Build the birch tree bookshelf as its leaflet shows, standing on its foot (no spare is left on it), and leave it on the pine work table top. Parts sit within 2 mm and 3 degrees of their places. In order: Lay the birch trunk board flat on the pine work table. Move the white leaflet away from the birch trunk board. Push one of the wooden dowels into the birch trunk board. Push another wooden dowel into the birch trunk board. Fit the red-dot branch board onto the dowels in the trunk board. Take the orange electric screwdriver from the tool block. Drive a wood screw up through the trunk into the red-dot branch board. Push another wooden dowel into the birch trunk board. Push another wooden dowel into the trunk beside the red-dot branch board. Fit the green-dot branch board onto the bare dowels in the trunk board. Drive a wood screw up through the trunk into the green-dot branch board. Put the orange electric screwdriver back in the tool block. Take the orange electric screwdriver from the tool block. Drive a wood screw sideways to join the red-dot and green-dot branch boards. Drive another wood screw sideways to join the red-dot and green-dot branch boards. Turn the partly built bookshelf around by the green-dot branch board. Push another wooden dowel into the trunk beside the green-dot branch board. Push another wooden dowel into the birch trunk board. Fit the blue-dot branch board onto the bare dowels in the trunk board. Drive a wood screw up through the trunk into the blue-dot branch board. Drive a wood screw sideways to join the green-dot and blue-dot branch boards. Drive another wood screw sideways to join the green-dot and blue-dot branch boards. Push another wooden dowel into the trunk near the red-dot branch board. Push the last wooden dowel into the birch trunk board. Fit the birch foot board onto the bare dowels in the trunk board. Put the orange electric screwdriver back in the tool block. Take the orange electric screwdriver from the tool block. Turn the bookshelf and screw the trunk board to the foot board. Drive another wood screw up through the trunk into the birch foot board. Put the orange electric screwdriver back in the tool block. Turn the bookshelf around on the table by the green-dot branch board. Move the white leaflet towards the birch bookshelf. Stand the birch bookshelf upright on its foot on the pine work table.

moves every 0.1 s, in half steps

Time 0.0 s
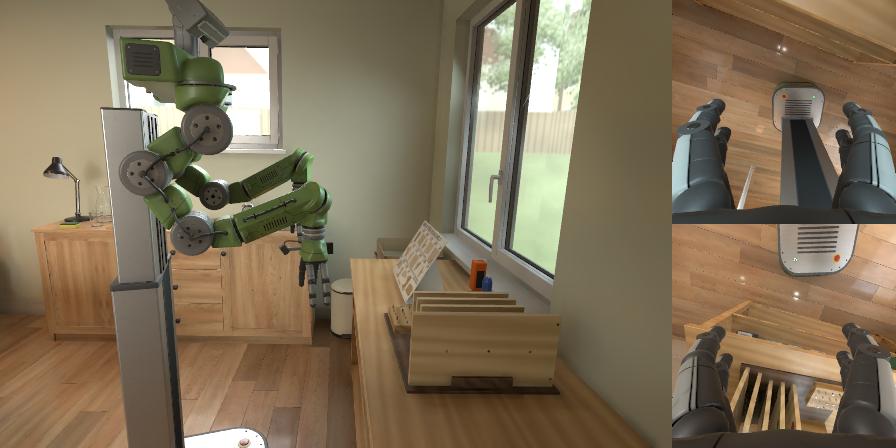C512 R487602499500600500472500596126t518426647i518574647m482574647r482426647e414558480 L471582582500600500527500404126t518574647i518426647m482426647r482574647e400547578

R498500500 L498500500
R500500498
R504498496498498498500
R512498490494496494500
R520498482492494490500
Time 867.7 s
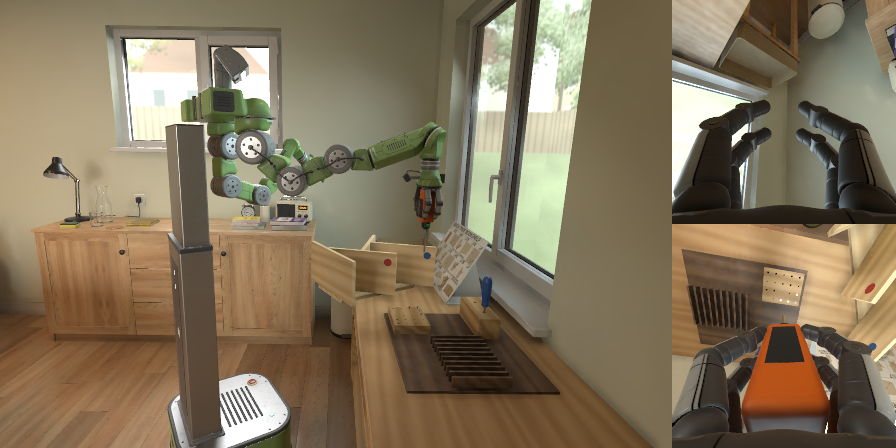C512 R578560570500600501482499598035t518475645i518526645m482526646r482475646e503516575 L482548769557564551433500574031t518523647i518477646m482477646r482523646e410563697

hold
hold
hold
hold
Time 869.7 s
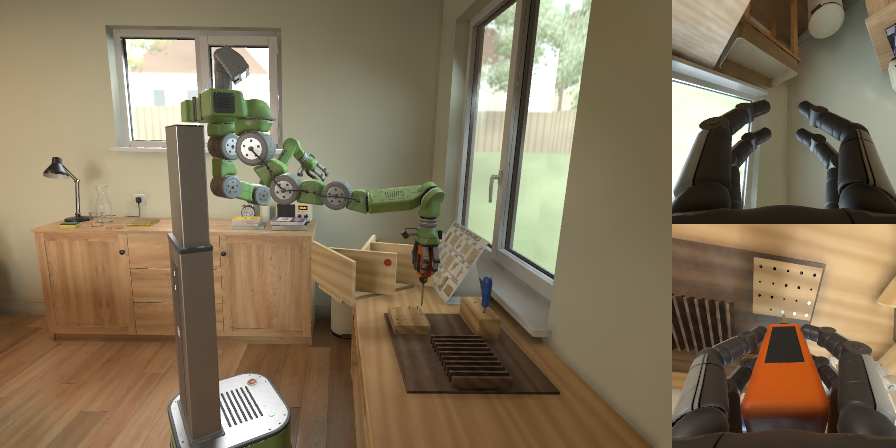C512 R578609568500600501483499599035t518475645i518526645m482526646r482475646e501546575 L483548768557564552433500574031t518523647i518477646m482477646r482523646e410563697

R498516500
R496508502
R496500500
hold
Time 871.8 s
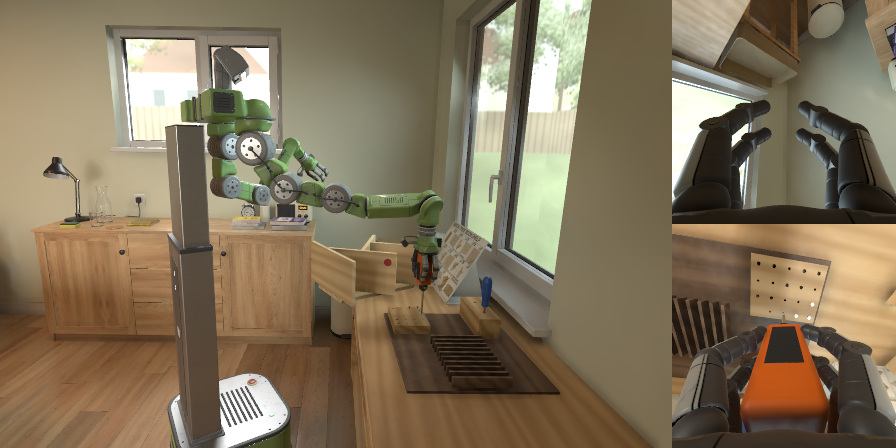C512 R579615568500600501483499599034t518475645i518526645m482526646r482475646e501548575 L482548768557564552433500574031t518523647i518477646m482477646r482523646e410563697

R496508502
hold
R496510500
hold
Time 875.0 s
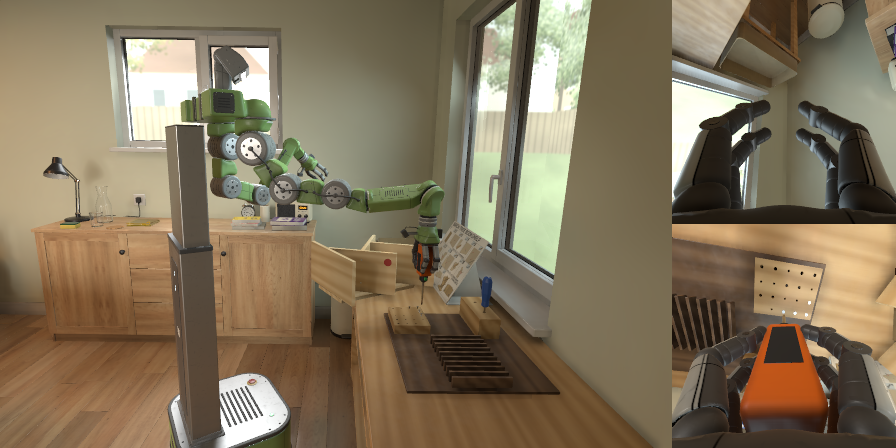C512 R578607568500600501483499599034t518475645i518525645m482525646r482475646e501545575 L483548768557564552433500574031t518523647i518477646m482477646r482523646e410563697

R498518500
R496514500
R496508502
R496504500
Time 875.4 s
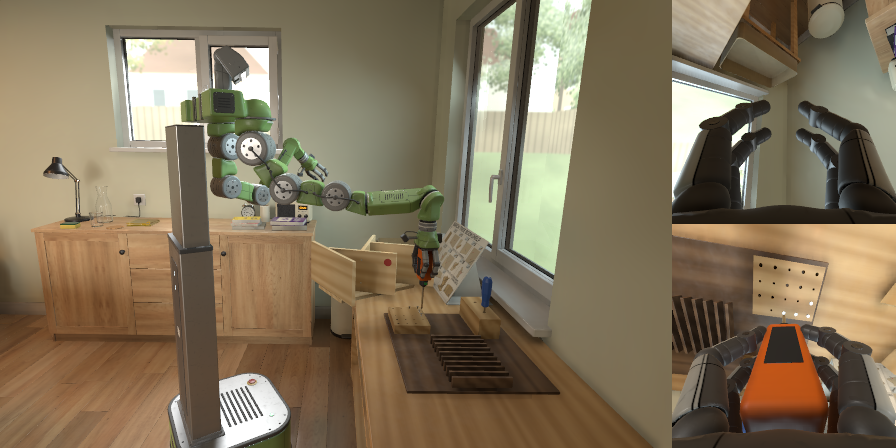C512 R578611568500600501483499599034t518475645i518525645m482525646r482475646e501546575 L483548768557564552433500574031t518523647i518477646m482477646r482523646e410563697

R496502500
hold
R498496502
hold
hold
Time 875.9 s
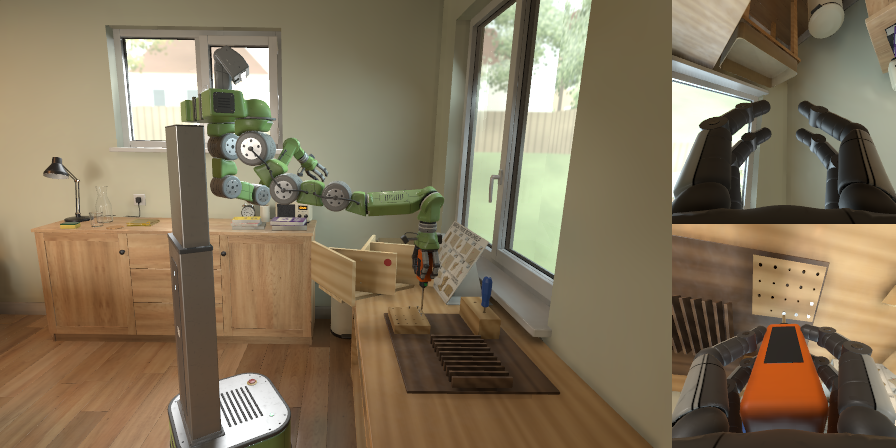C512 R579612568500600501483499599034t518475645i518525645m482525646r482475646e501546575 L483548768557564552433500574031t518523647i518477646m482477646r482523646e410563697

R496498502
R496500502
R496502502
R496504504
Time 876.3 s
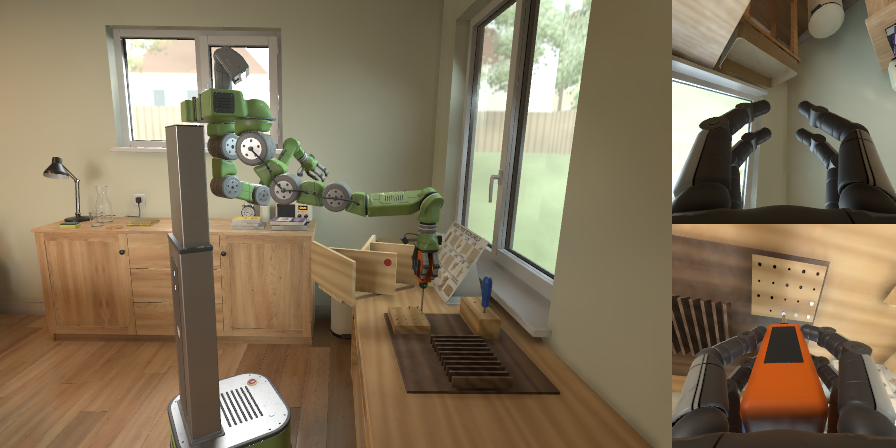C512 R579612568500600501483499599034t518475645i518525645m482525646r482475646e501547575 L483548768557564552433500574031t518523647i518477646m482477646r482523646e410563697

R496504504
R496504502
R496504502
R496504502
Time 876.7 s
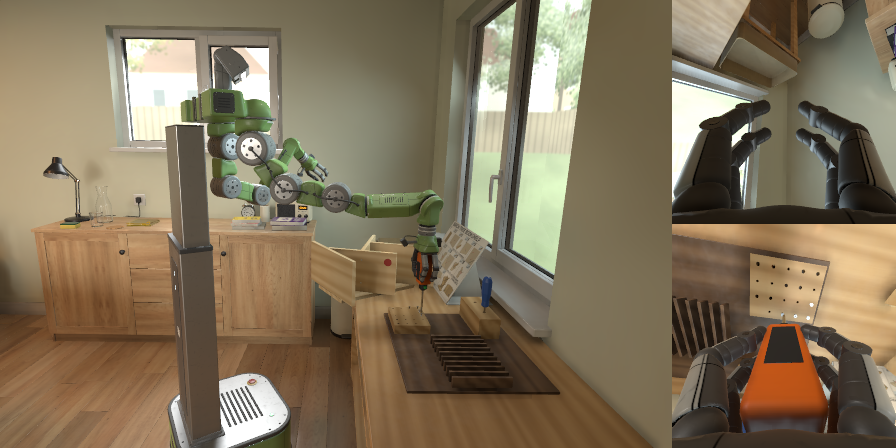C512 R578615568500600501483499599034t518475645i518525645m482525646r482475646e501548575 L483548768557564552433500574031t518523647i518477646m482477646r482523646e410563697

R496504500
R496506500
R496508500
R496510500
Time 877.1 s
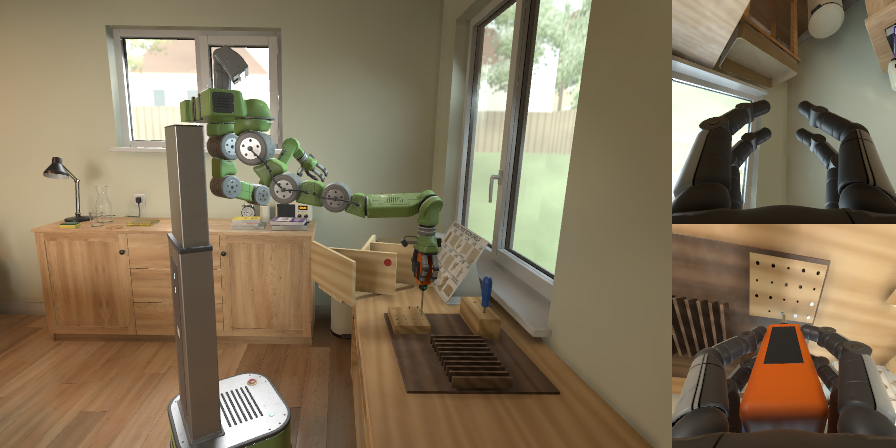C512 R579615568501600501483499599034t518475645i518525645m482525646r482475646e501547575 L482548769557564552433500574031t518523647i518477646m482477646r482523646e410563697

R496512500
hold
hold
hold
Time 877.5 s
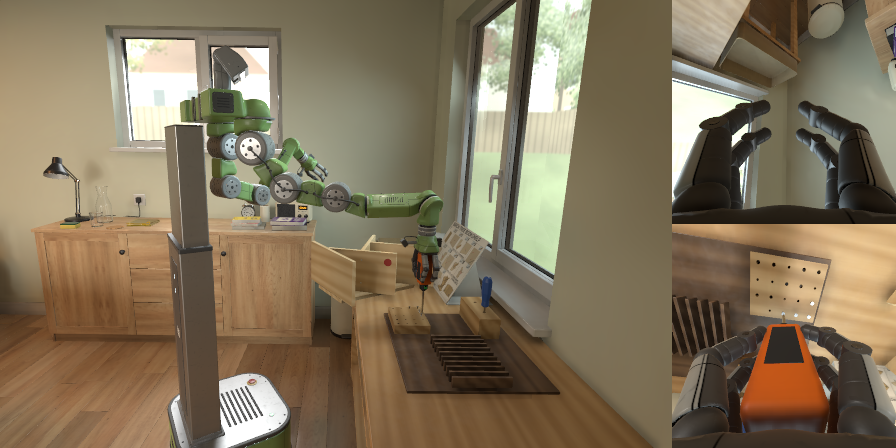C512 R579615568501600501483499599034t518475645i518525645m482525646r482475646e502547575 L482548769557564552433500574031t518523647i518477646m482477646r482523646e410563697

R494512500500500502500
hold
hold
hold
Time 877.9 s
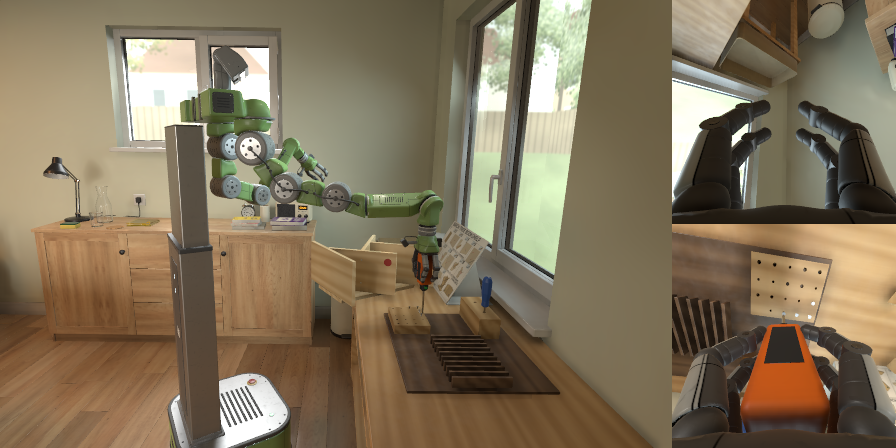C512 R579615568501600500483500599034t518475645i518525645m482525646r482475646e502547575 L482548769557564552433500574031t518523647i518477646m482477646r482523646e410563697

R492510502
R492506502
R494502502
R494496502
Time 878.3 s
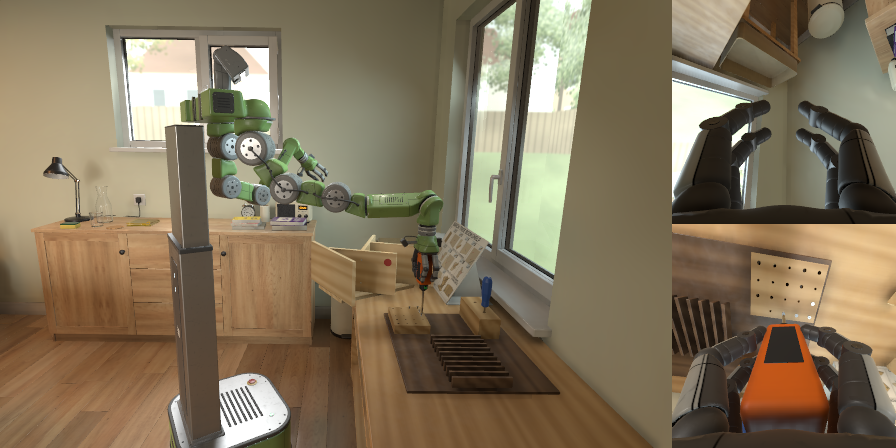C512 R579615568500600500483500599034t518475645i518525645m482525646r482475646e501548575 L482548769557564552433500574031t518523647i518477646m482477646r482523646e410563697

R494488500
R496480500
R496472500
R494468500
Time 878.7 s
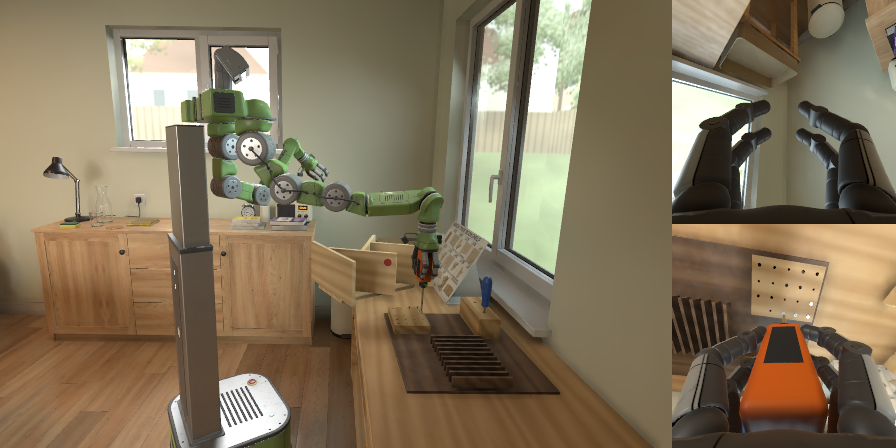C512 R578611568500600501483499599034t518475645i518525645m482525646r482475646e501547575 L483548768557564552433500574031t518523647i518477646m482477646r482523646e410563697

R496466502
R496464502
R498464500
R498466500
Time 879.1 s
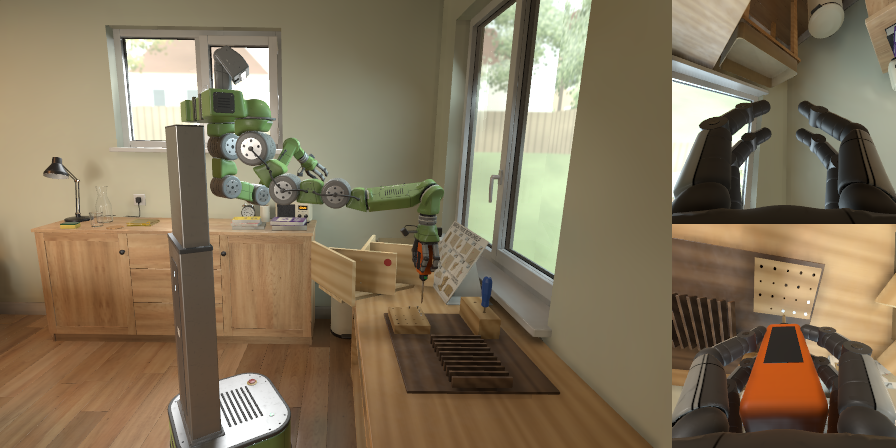C512 R578605568500600501483499599034t518475645i518525645m482525646r482475646e501544575 L483548768557564552433500574031t518523647i518477646m482477646r482523646e410563697

R498470500
R496478502
hold
R496494500
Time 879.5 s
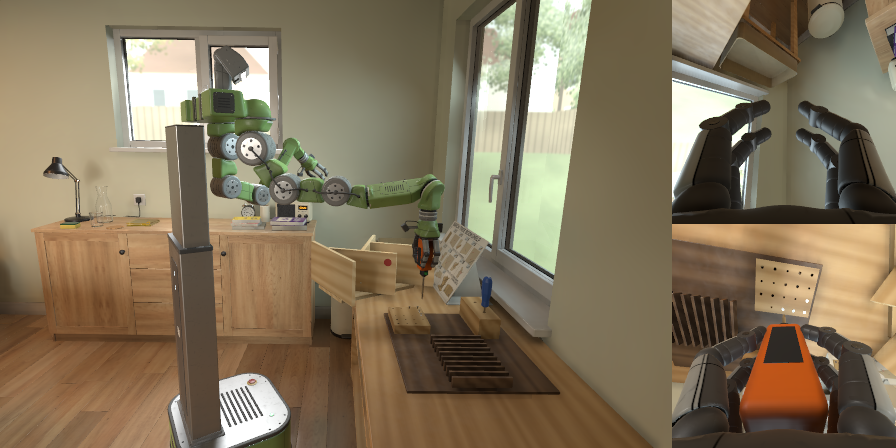C512 R578602568500600501483499599034t518475645i518525645m482525646r482475646e501542575 L483548768557564552433500574031t518523647i518477646m482477646r482523646e410563697

hold
hold
R496506500
R496514500
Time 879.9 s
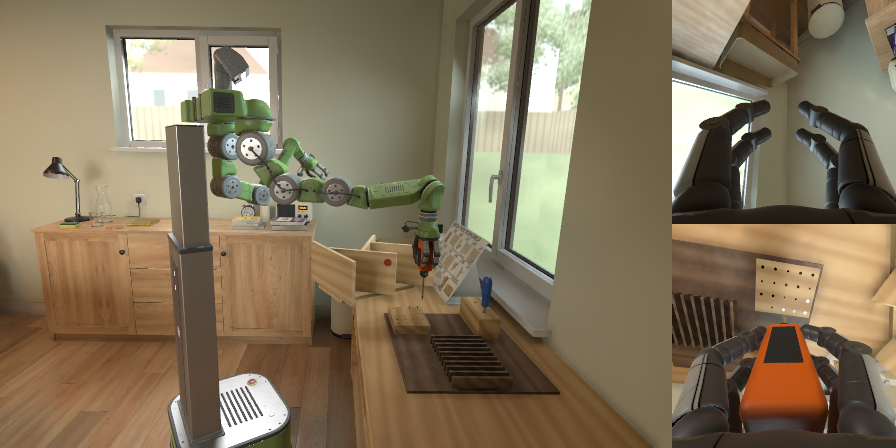C512 R578603568500600501483499599034t518475645i518525645m482525646r482475646e501542575 L483548768557564552433500574031t518523647i518477646m482477646r482523646e410563697

R496522500
R496522500498500498500
R496522500
R496518500
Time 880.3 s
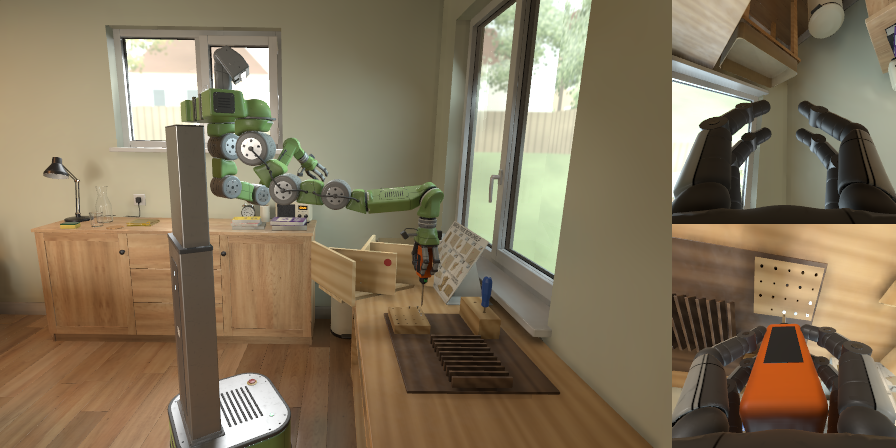C512 R578608568500600500483500599034t518475645i518525645m482525646r482475646e501545575 L483548768557564552433500574031t518523647i518477646m482477646r482523646e410563697

R496514500
R496510500
R496504502
R498500502
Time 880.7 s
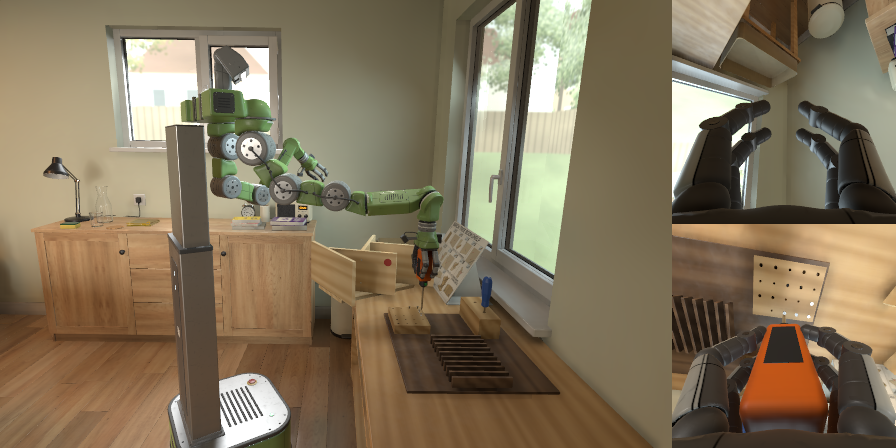C512 R578611568500600500483500599034t518475645i518525645m482525646r482475646e501546575 L483548768557564552433500574031t518523647i518477646m482477646r482523646e410563697

hold
R496496500
hold
R496496500
hold
R496498500
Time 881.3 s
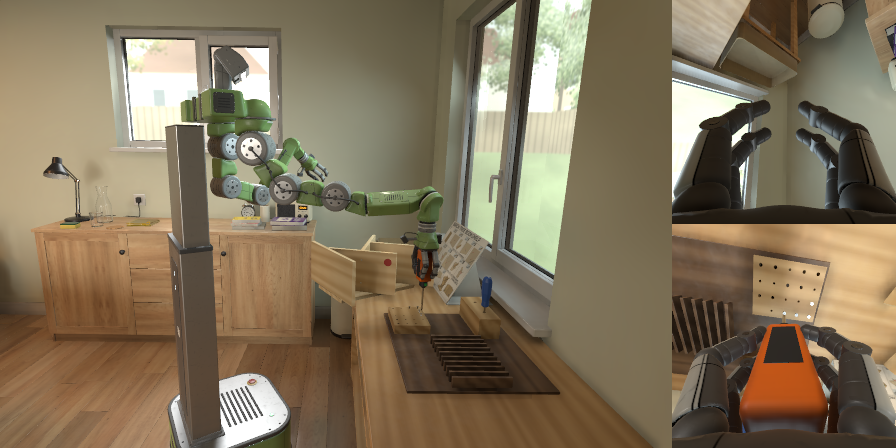C512 R578612568500600500483500599034t518475645i518525645m482525646r482475646e501547575 L483548768557564552433500574031t518523647i518477646m482477646r482523646e410563697

R496500500
R496504500
R496504502
R496504502
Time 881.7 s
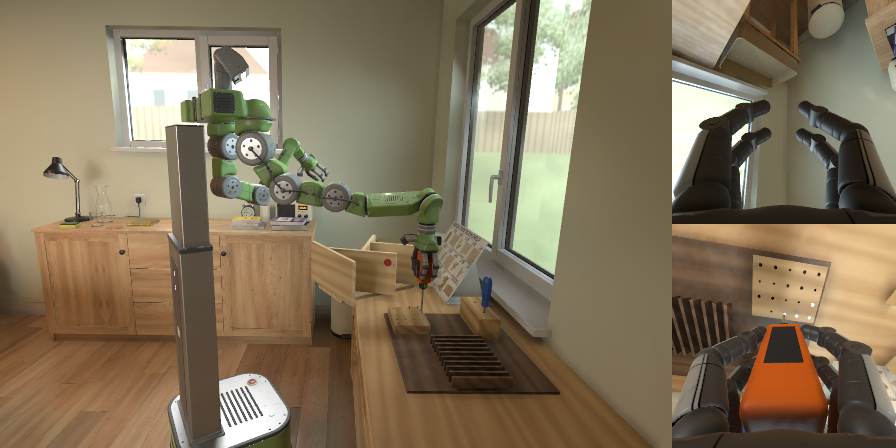C512 R578613568500600500483500599034t518475645i518525645m482525646r482475646e501547575 L483548768557564552433500574031t518523647i518477646m482477646r482523646e410563697

R496502500
R496502500
R496504500
R496504502
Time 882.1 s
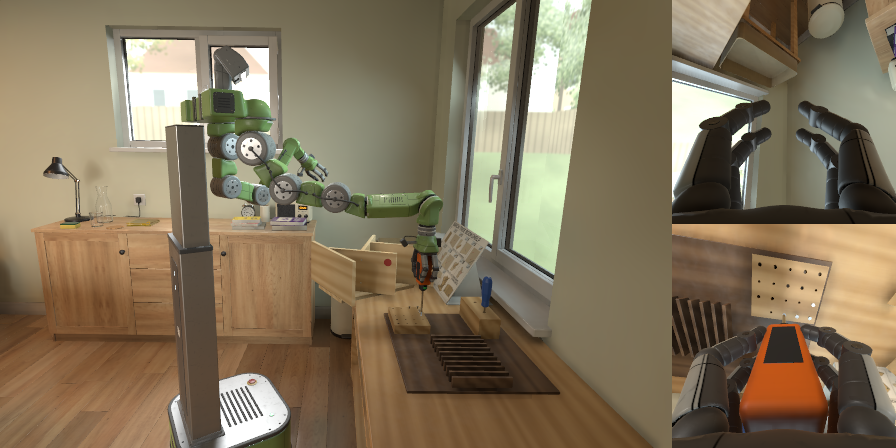C512 R578615568500600500483500599034t518475645i518525645m482525646r482475646e501548575 L483548768557564552433500574031t518523647i518477646m482477646r482523646e410563697

R496506502
R496508500
R494510500
R494512500
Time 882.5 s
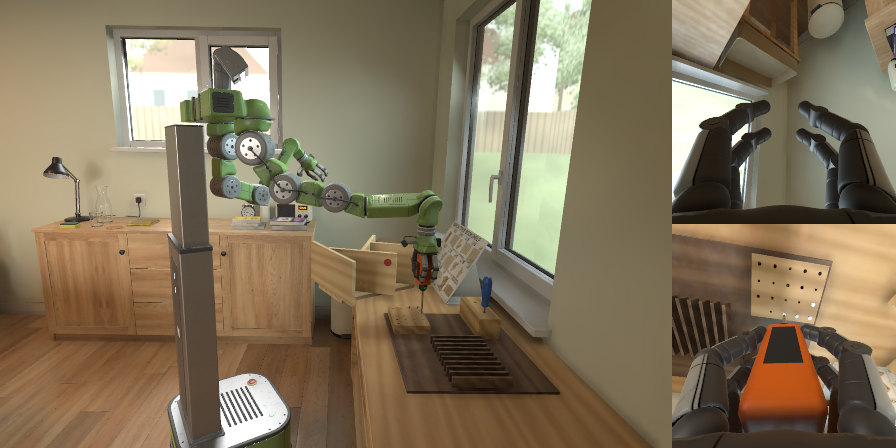C512 R578615568501600500483500599034t518475645i518525645m482525646r482475646e501548575 L482548769557564552433500574031t518523647i518477646m482477646r482523646e410563697

hold
hold
R496508500
hold
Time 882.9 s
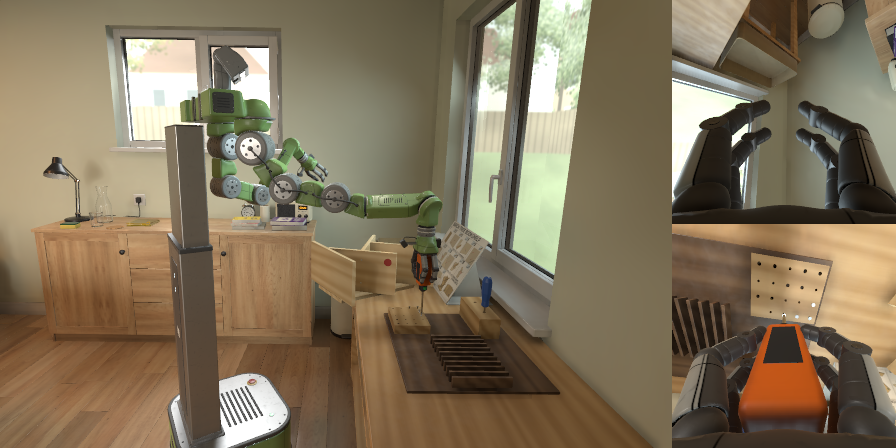C512 R578615568501600500483500599034t518475645i518525645m482525646r482475646e501548575 L482548769557564552433500574031t518523647i518477646m482477646r482523646e410563697

hold
hold
hold
R496506500
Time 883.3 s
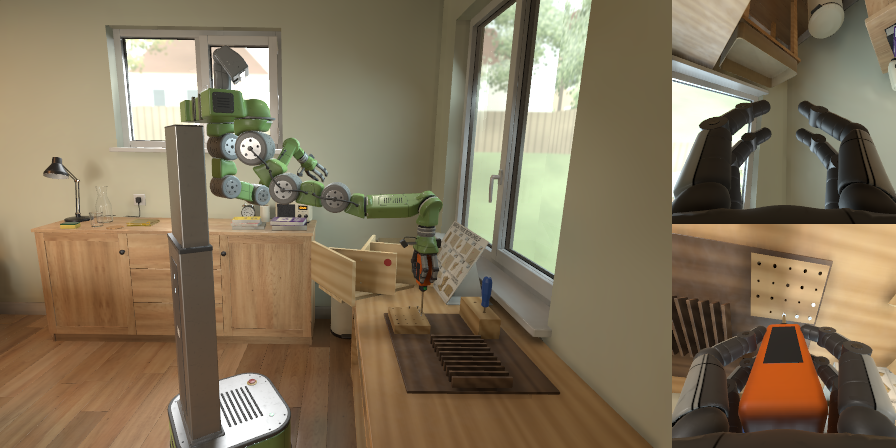C512 R578615568501600500483500599034t518475645i518525645m482525646r482475646e501548575 L482548769557564552433500574031t518523647i518477646m482477646r482523646e410563697

R496502500
R496498500
R496492500
R496484500
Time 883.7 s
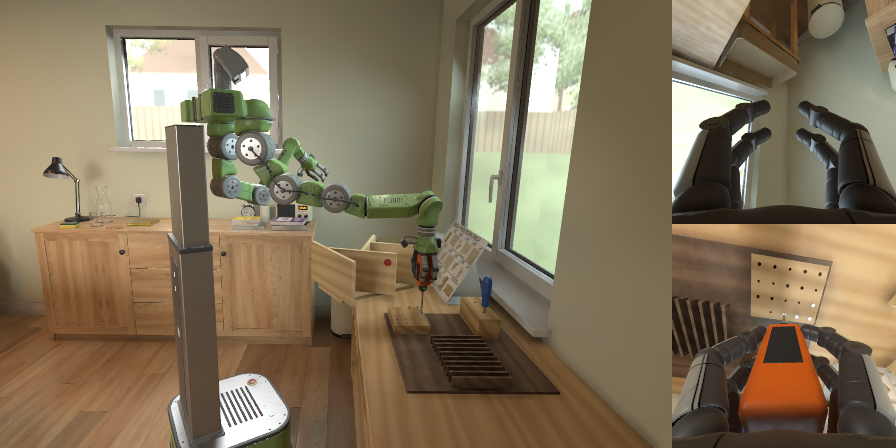C512 R578615568500600500483500599034t518475645i518525645m482525646r482475646e501548575 L483548769557564552433500574031t518523647i518477646m482477646r482523646e410563697

R496476500
R496470500
R496468500
R496466500
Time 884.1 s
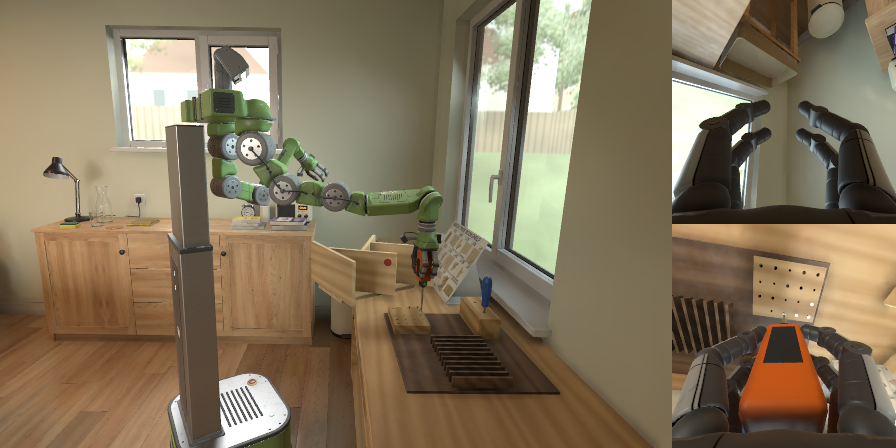C512 R578611568500600500483500599034t518475645i518525645m482525646r482475646e500546575 L483548768557564552433500574031t518523647i518477646m482477646r482523646e410563697

R498464500
R498464500
R496464500
R496470502
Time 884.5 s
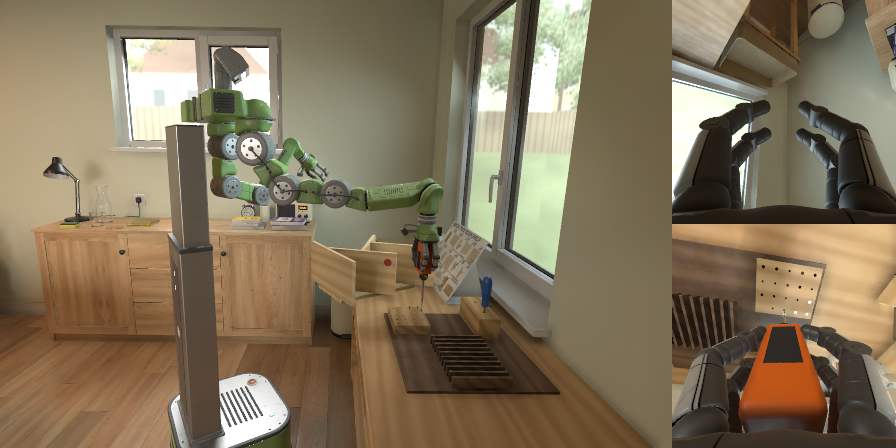C512 R578604568501600500483500599034t518475645i518525645m482525646r482475646e500544575 L483548768557564552433500574031t518523647i518477646m482477646r482523646e410563697

R496480500
R496488502
hold
hold
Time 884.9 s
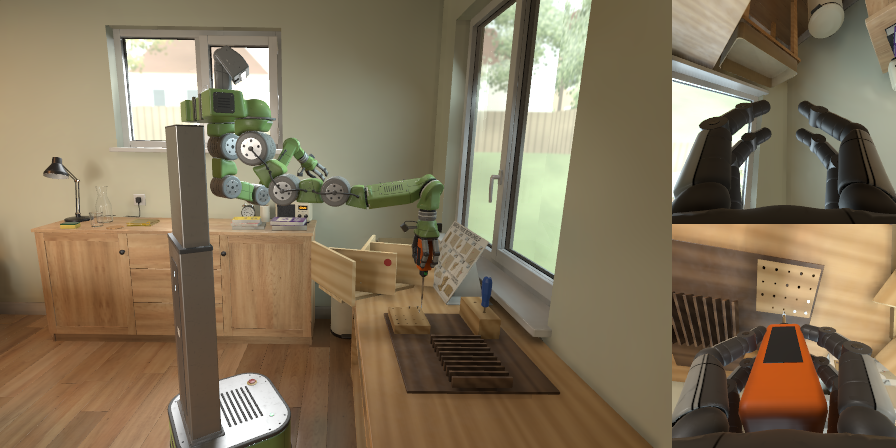C512 R578602568500600500483500599034t518475645i518525645m482525646r482475646e501542575 L483548768557564552433500574031t518523647i518477646m482477646r482523646e410563697

R498496500
hold
hold
R504494482492498494500 L508498478492496496500
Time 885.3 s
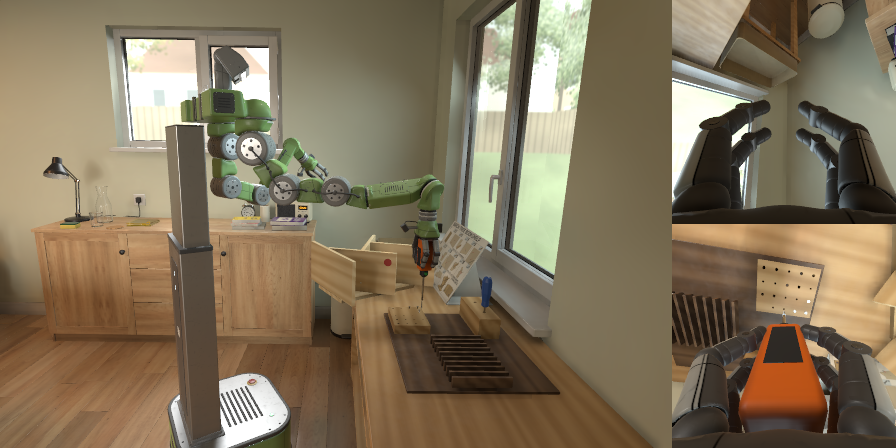C512 R578602568500600500483500599034t518475645i518525645m482525646r482475646e501542575 L483548768557564552433500574031t518523647i518477646m482477646r482523646e410563697

R512494464484496490500 L522498452482494494500
R518494448476494484500 L536496428474492490500
R522492438472492480500 L544490416470490488500
R522492434468490480500 L546486412468488490500
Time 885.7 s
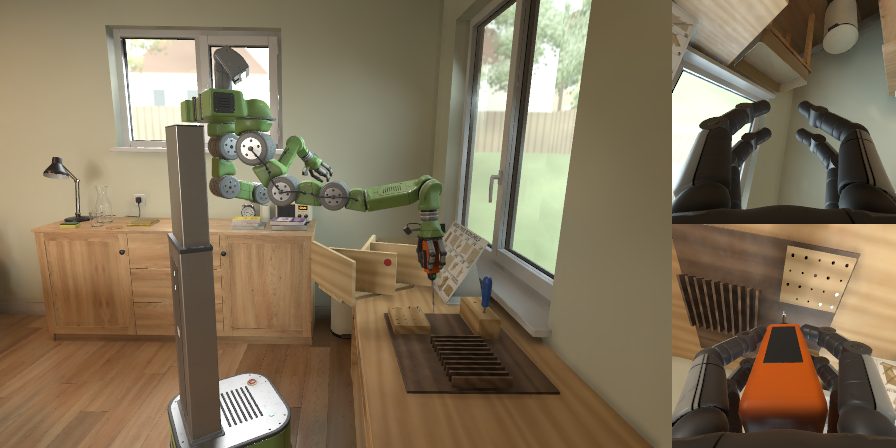C512 R583601557511598485480517596034t518475645i518525645m482525646r482475646e499547575 L490547755558568544429516568031t518523647i518477646m482477646r482523646e413560693

R524486434466490480500 L544480412466488490500
R522484436466490480500 L544472418466486490500
R520480438466492480500 L542466422466486492500
R518478440464492480500 L540458424466486492500
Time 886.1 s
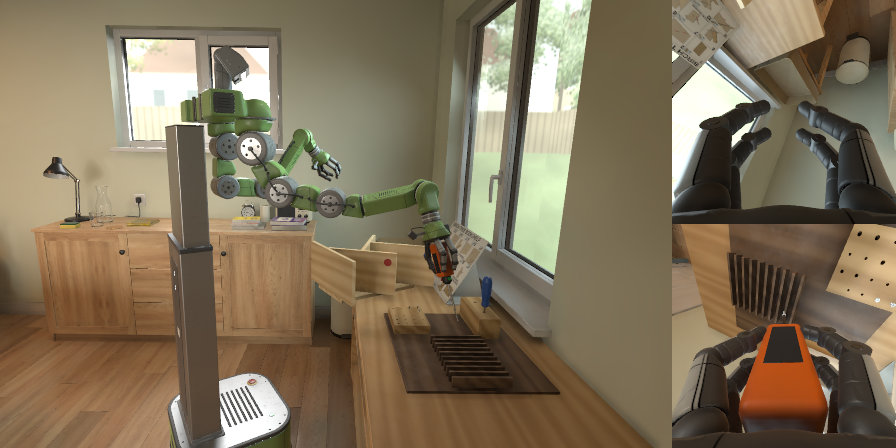C512 R589599543525590464477541588034t518475645i518525645m482525646r482475646e496553574 L500542737559574533424536554031t518523647i518477646m482477646r482523646e418552689

R516476442464492480500 L540450426464486492500
R512474446464492482500 L540442430464486494500e540438494
R510472450464492482500 L538436432466486494500
R508472454464492482500e478538502 L536432432466486496500
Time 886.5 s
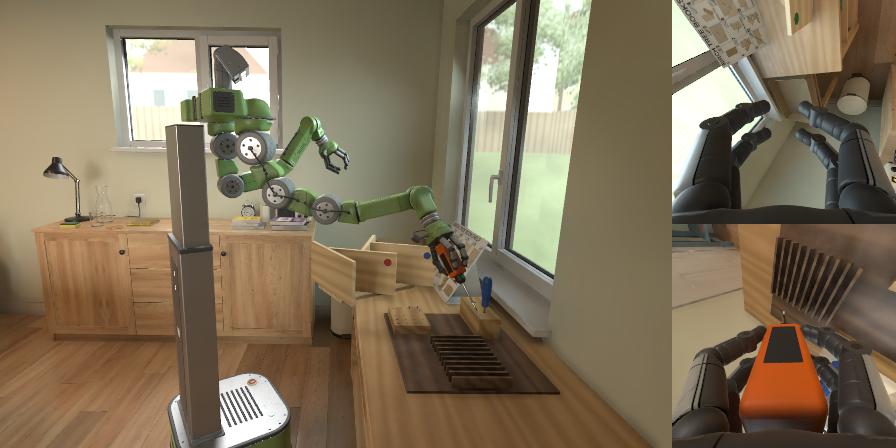C512 R593594531538575446479564574034t518475645i518525645m482525646r482475646e493558574 L510530721560578521421551535031t518523647i518477646m482477646r482523646e426540687

R504472456464494482500 L534432430466486496500e538428492
R502472460464494482500 L534428428468484498500
R500470462464494484500 L532428426468484498500
R496472468462494484500 L530430424468486498500e532430482
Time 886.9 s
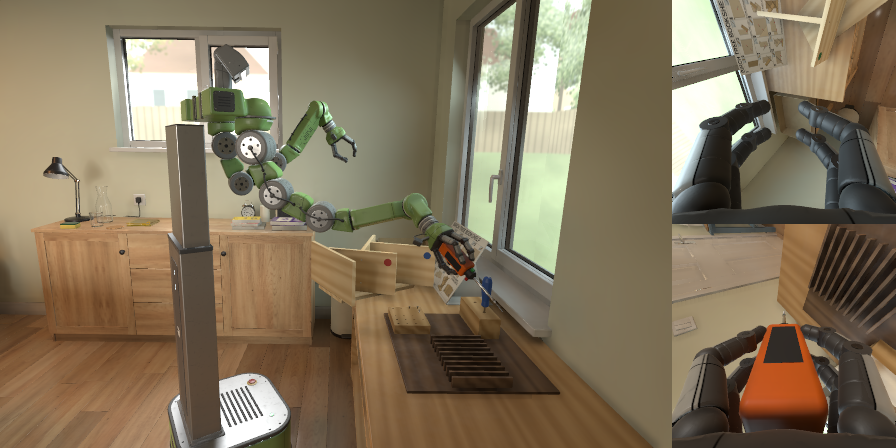C512 R595588521549554431485583554034t518475645i518525645m482525646r482475646e488565574 L518516705559581509419557513031t518523647i518477646m482477646r482523646e432523683

R494470472462496484500e476532504 L526432422470486500500
R492472478464496484500 L524436420470486500500
R490472482464496484500 L522440418470486502500
R486472486462498486500 L520440414470486502500
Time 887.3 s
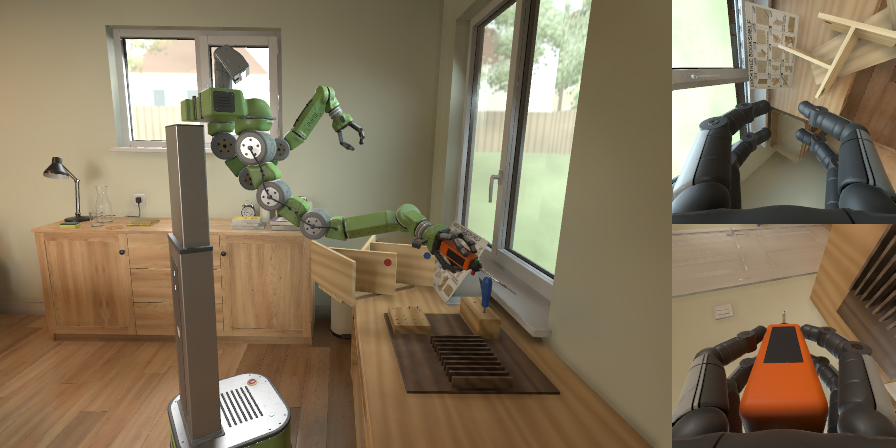C512 R595583516555532423492594533034t518475645i518525645m482525646r482475646e483571575 L524505690557582499418557494031t518523647i518477646m482477646r482523646e437509679

R484470490462498486500 L518440412472486502500e524442472
R482472494464498486500 L516440412472484502500e526448472
R478472498464500484500e490514502 L512442412470484504500e530452472
R476472502462502484500e486516502 L510440412470486506500e530452472
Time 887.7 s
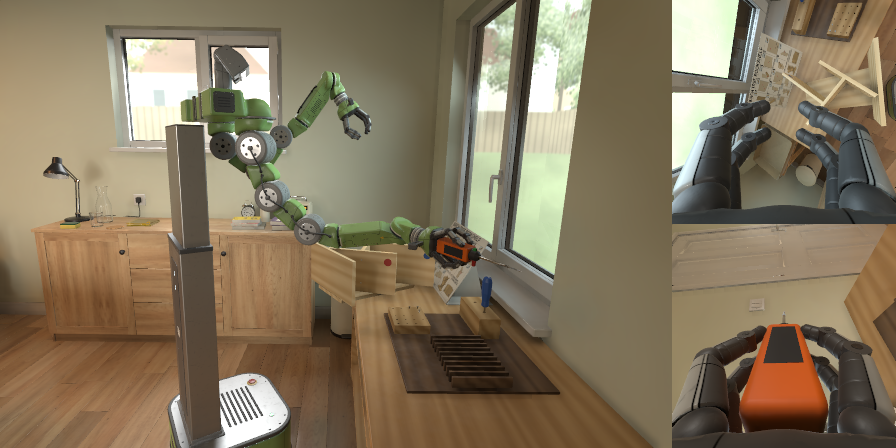C512 R592576514558501418504600504034t518475645i518525645m482525646r482475646e478576575 L529491668555582487419550470031t518523647i518477646m482477646r482523646e442496672

R474472508462500486500 L506438414470486506500e526448472
R470474512462502486500e490516500 L502436416470484508500e522446472
R468470516464502486500e490510502 L498430420468484508500e520444474
R466472520464502486500e492510502 L492426426468484508500e518444478
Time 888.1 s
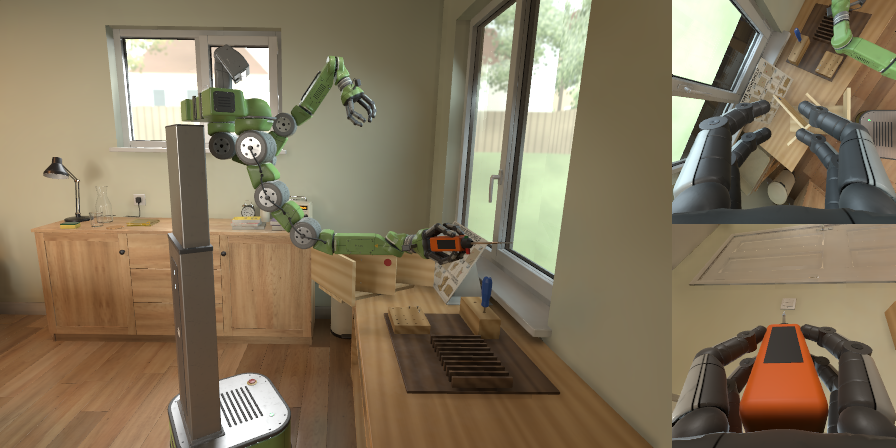C512 R586571516556474421514597478034t518475645i518525645m482525646r482475646e474579576 L531477650552582475420536452031t518523647i518477646m482477646r482523646e447484666

R464474524462504486500 L488422432468484510500e514440480
R460472530462504484500e502500500 L484416440468484512500e510432484
R458472534464504484500e496508500 L480414448468484512500e504430488
R456474538464506484500e498510500 L476418456472484512500e498432492
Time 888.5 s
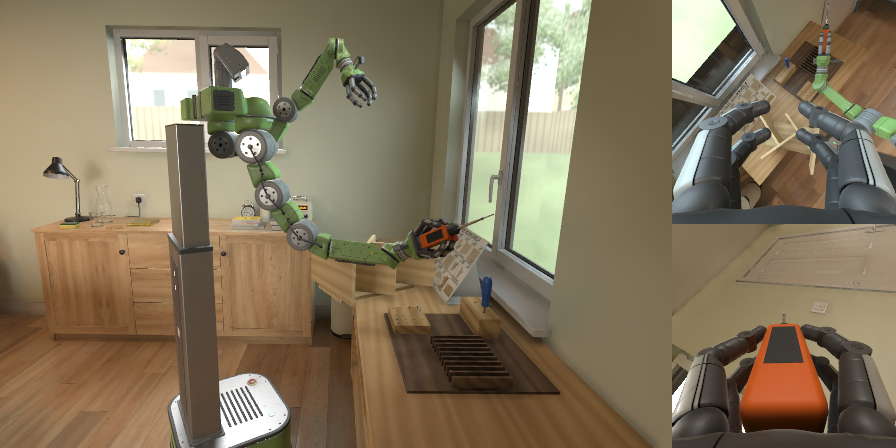C512 R580566521551452429522587456034t518475645i518525645m482525646r482475646e472581576 L530463637548580464424519438031t518523647i518477646m482477646r482523646e448469663

R452472542464506484500e504506500 L476422462474486512500e496436494
R448472546464506484500e496506502 L480438474480490508500e498452496
R444476548464508484500 L486460486486494504500
R442478552464510482500 L490482496
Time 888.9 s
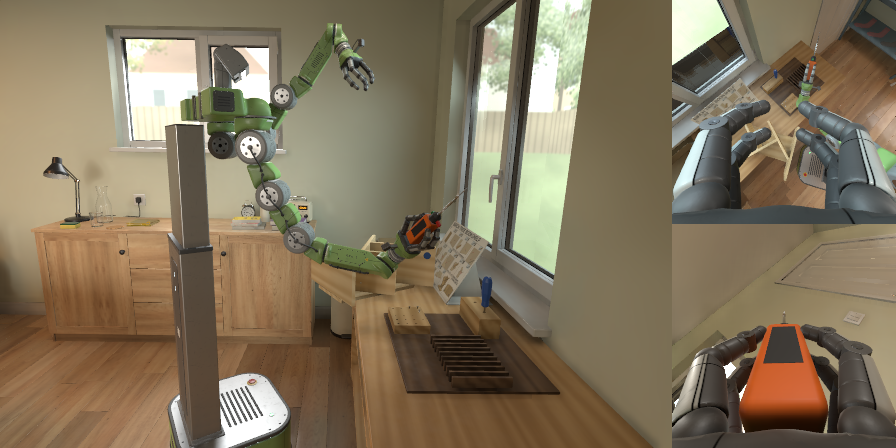C512 R568561532540428444529568433034t518475645i518525645m482525646r482475646e469584577 L526448629545577455429501430031t518523647i518477646m482477646r482523646e446458662

R440478554464510482500 L494492500498498500500
R436482558466510482500 L496500502
R434484560466510482500
R430486562466510480500
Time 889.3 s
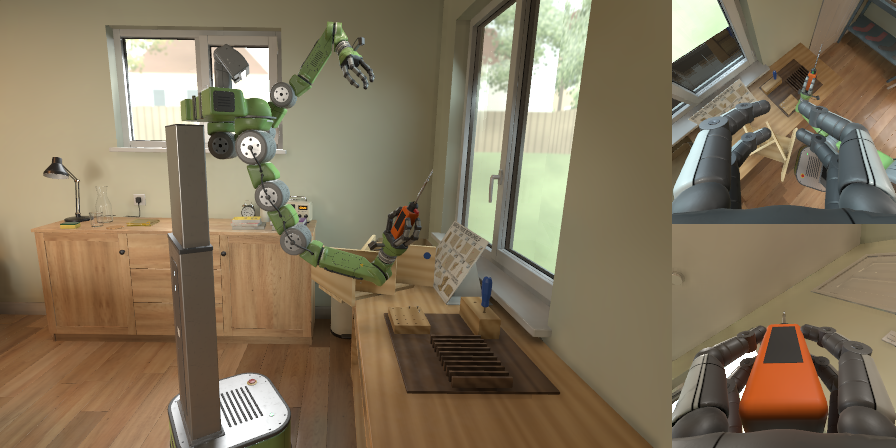C512 R557557543529413460531549418034t518475645i518525645m482525646r482475646e466585578 L526447629545577455430500429031t518523647i518477646m482477646r482523646e446457662

R428488564466510480500
R426492568466510478500
R424494568468512478500
R428498566470512478500i500450467m500449467
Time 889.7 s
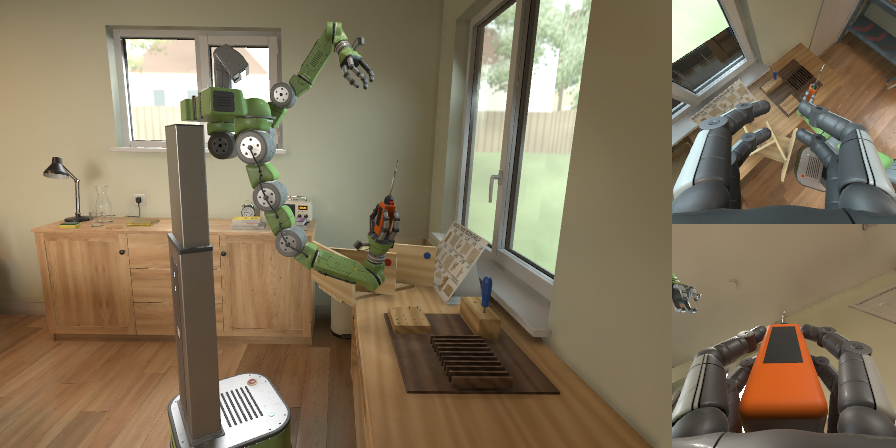C512 R542556557514403481531523408034t518475645i518525645m482525646r482475646e461587578 L526447629546577455430500429031t518523647i518477646m482477646r482523646e446457662

R434502560472510480500
R448500546478508484500
R464498530486506488500
R480496514
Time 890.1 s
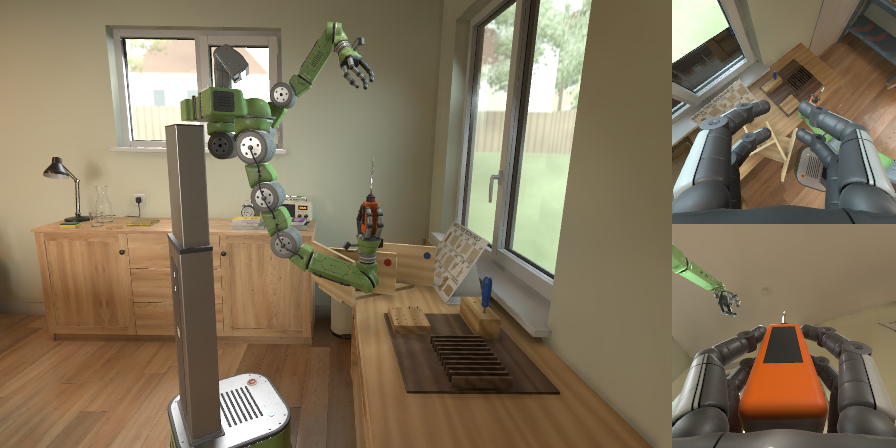C512 R530557570502400498527502404034t518475645i518525645m482525646r482475646e458588579 L526447629546577455430500429031t518523647i518477646m482477646r482523646e446457662

hold
hold
hold
hold
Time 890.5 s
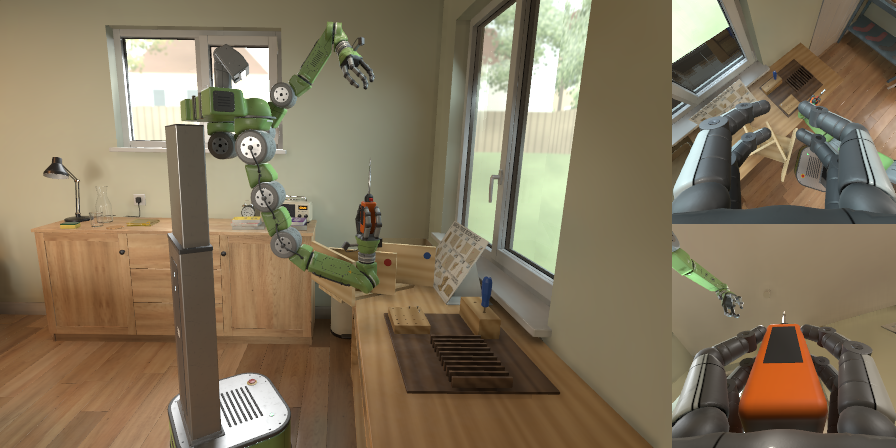C512 R529557570500400499526501404034t518475645i518525645m482525646r482475646e458588579 L526447629546577455430500429031t518523647i518477646m482477646r482523646e446457662

hold
L492500502
hold
hold
hold
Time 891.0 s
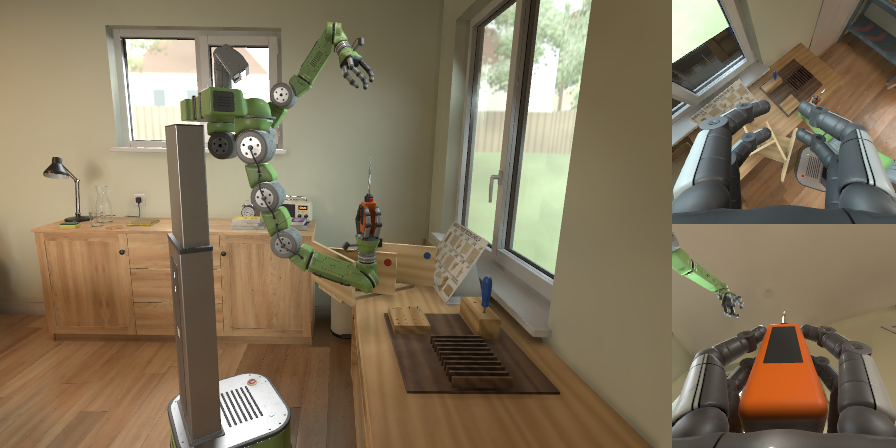C512 R529557570500400499526501404034t518475645i518525645m482525646r482475646e458588579 L526447629546577455430500429031t518523647i518477646m482477646r482523646e446457662

B500503496
B498510482
B497520464
B496529448
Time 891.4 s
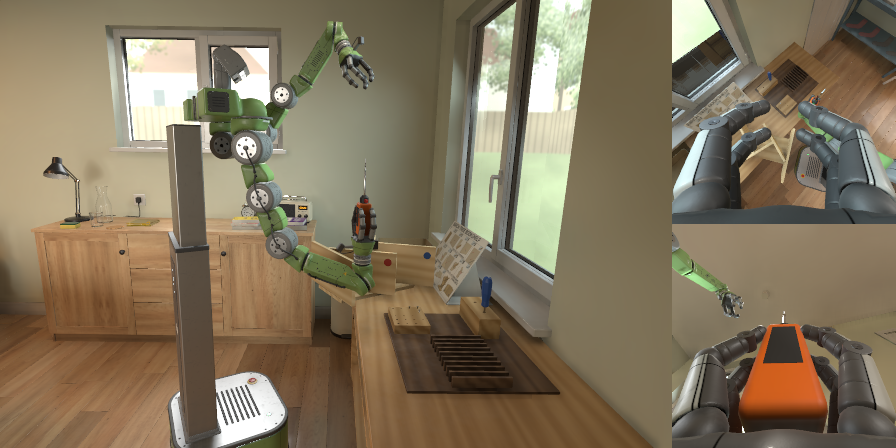C512 R523558564500400498519502402034t518475645i518525645m482525646r482475646e453589579 L524448623542577452425500434031t518523647i518477646m482477646r482523646e446457662

B496535440
B496536438
B496532445
B497524457
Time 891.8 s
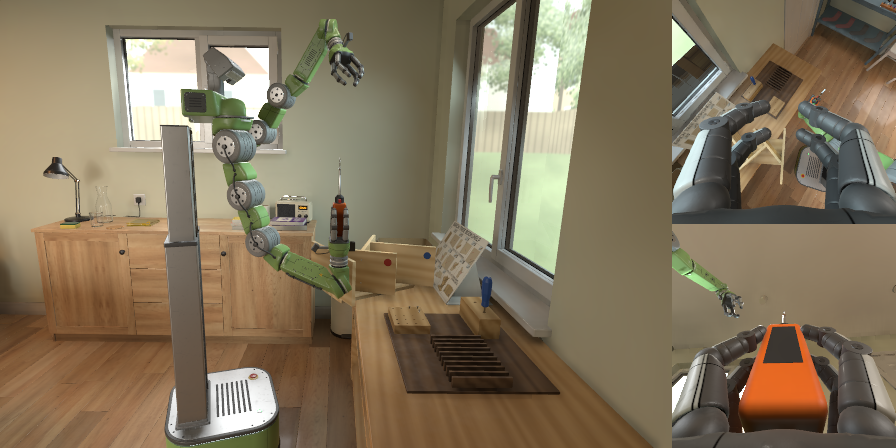C512 R503556556500400499503501400034t518475645i518525645m482525646r482475646e438589580 L513447615534577445415500448031t518523647i518477646m482477646r482523646e445457664

B498514475
L504502490
hold
hold
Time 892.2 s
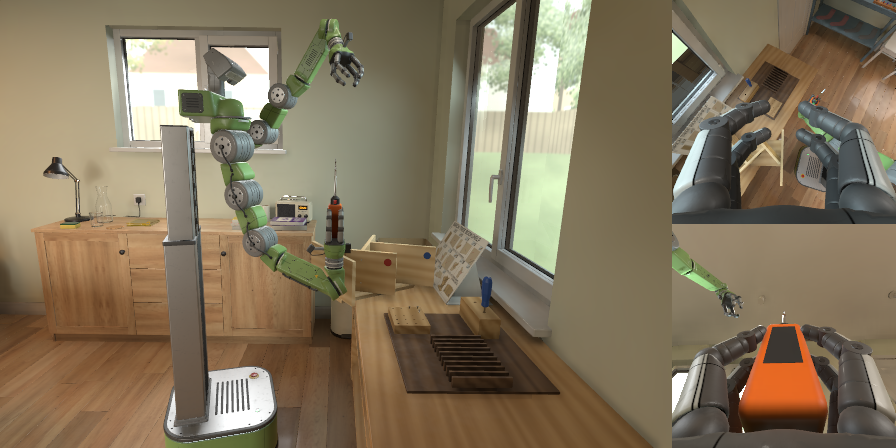C512 R501557554500400499500501400034t518475645i518525645m482525646r482475646e435588581 L513447612532577445413500450031t518523647i518477646m482477646r482523646e445457664

hold
hold
hold
hold
